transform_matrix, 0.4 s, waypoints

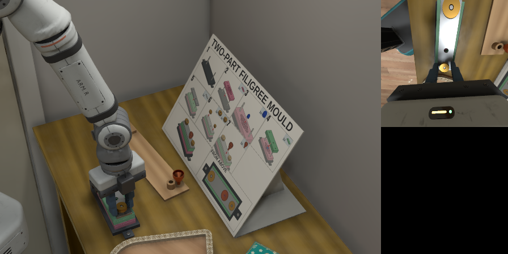R 296 -255 64, 0 0 -100, 92 -39 0, 30. Base. Camera -438 -882 1093, 65 40 -65, 52 -86 0
matrix: 0.390 0.921 0.001 0.296 0.921 -0.390 -0.005 -0.255 -0.004 0.003 -1.000 0.064; gripper: 0.030
base: 0.000 0.000 0.000

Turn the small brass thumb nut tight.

matrix: -0.517 0.856 0.001 0.296 0.856 0.517 -0.006 -0.255 -0.006 -0.002 -1.000 0.064
